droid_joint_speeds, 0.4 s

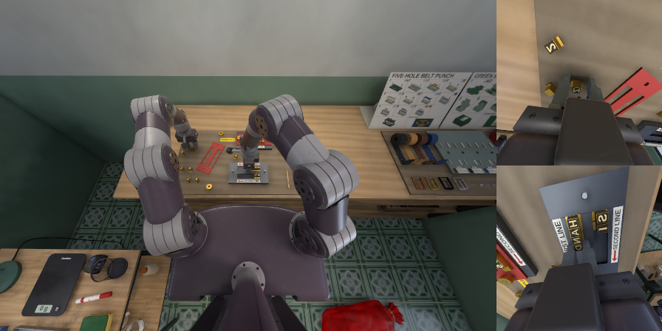R joints -29 32 40 86 1 21 118, 392 0 46, 0 1 -100, -100 0 0, 15. L joints 14 55 21 68 0 36 -14, 527 309 34, 0 0 -100, 2 -100 0, 34. Torso joints 737. Base. Head 0 62. Camera 8 3 794, 47 0 -88, 0 -100 0

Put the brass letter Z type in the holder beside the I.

[-0.01, 0.01, 0.00, -0.01, -0.05, 0.01, 0.05, 0.70, 0.01, 0.01, 0.00, -0.01, 0.01, 0.01, -0.01, 0.90, 0.000, 0.000, 0.000, 0.000, 0.00, 0.00]
